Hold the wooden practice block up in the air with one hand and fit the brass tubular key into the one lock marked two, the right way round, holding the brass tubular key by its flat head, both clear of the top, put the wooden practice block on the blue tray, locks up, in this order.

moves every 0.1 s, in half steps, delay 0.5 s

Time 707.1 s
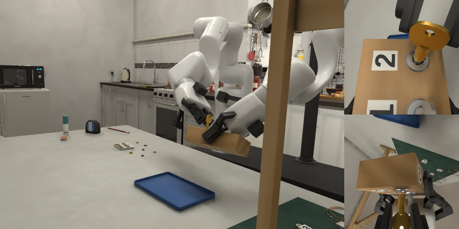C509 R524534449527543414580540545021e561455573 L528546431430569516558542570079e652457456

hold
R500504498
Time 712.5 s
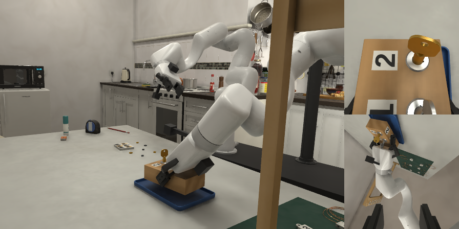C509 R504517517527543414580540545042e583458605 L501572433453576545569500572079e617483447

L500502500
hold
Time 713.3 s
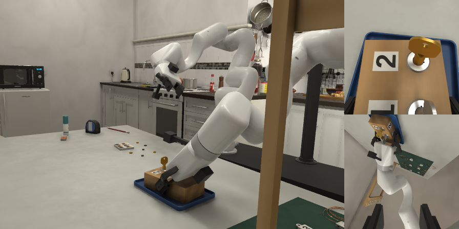C509 R504517517527543414580540545042e583458605 L501576433453576544569500572089e616484446

L522456474500500500500
L530448472
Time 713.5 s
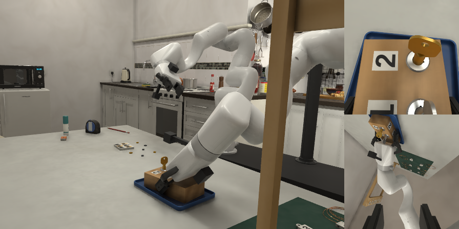C509 R504517517527543414580540545042e583458605 L501576433453576544569500572089e616484446

L533436472
L531426470
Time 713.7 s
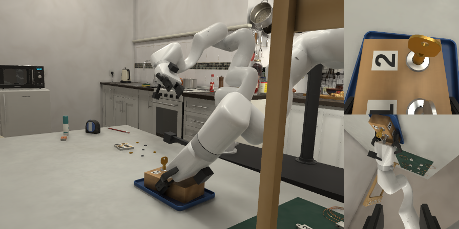C509 R504517517527543414580540545042e583458605 L502576433453576545569500572089e616484446

L529418470
L528414473
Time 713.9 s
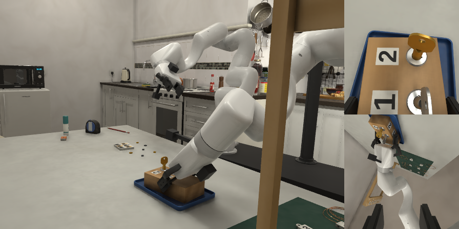C509 R504517517527543414580540545042e583458605 L504571430453576544569500573089e618481446

L523424480
L516446485
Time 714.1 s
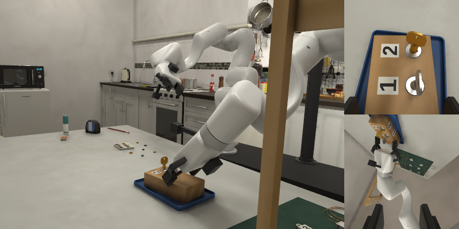C509 R504517517527543414580540545042e583458605 L507565427453576545569500572089e622477445

L508474490
L502488498
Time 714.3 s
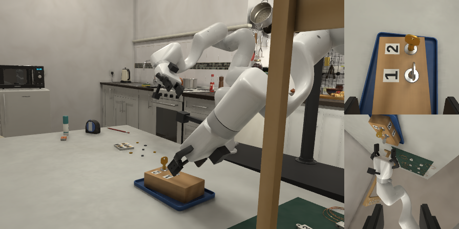C509 R504517517527543414580540545042e583458605 L511556424453576544569500573089e626473445

hold
hold
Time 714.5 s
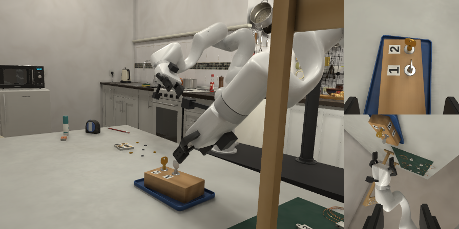C509 R504517517527543414580540545042e583458605 L513547422453576544569500572089e630470445

hold
hold
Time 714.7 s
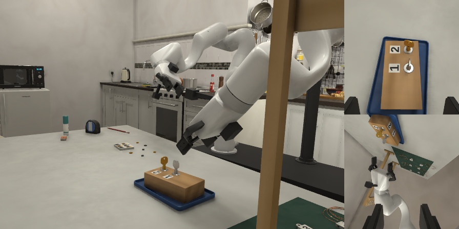C509 R504517517527543414580540545042e583458605 L514544420453576544569500573089e631469445

hold
hold
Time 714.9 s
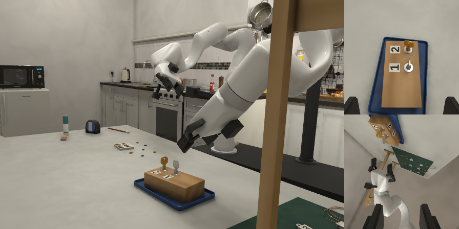C509 R504517517527543414580540545042e583458605 L514544421453576545569500572089e631469445

hold
hold
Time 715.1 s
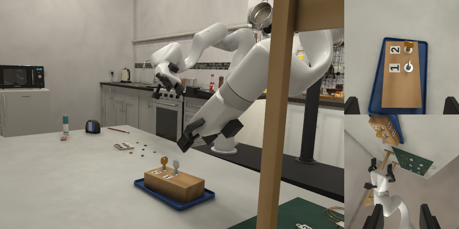C509 R504517517527543414580540545042e583458605 L514544421453576545569500572089e631469445

hold
hold
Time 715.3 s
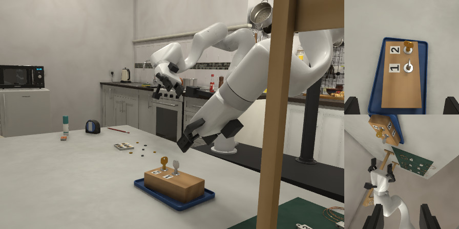C509 R504517517527543414580540545042e583458605 L514544421453576545569500572089e631469445

hold
hold
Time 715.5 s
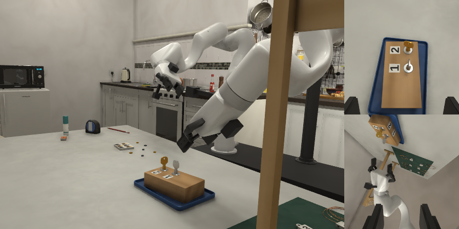C509 R504517517527543414580540545042e583458605 L514544421453576545569500572089e631469445

hold
hold
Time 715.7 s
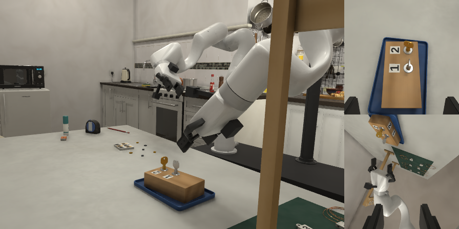C509 R504517517527543414580540545042e583458605 L514544421453576545569500572089e631469445

done
